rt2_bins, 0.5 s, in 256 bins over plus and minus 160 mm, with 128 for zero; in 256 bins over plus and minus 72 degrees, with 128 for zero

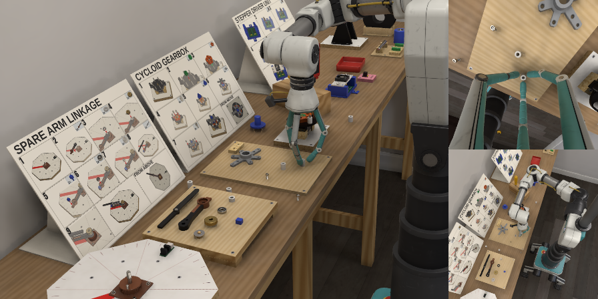R 339 -11 22, 0 0 -100, 2 -100 0, 19, tips 0 -16 199, 14 8 199, -14 8 199. Camera -207 1316 770, 46 -77 -44, -87 -48 -6

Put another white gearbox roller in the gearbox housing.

0 128 128 128 128 128 128 255 128 132 128 123 125 128 133 126 128
